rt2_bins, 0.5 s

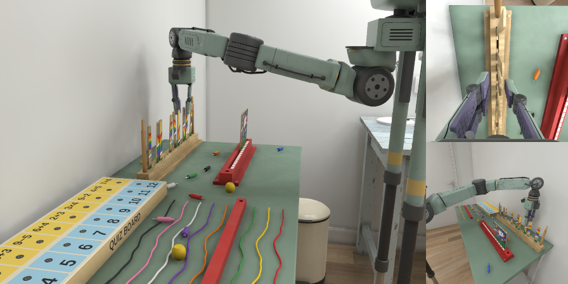R 818 -166 914, 0 0 -100, -100 0 0, 25. Base. Camera 395 1236 1145, 21 -95 -23, -98 -22 0

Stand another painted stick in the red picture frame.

0 128 128 128 128 128 128 255 128 128 128
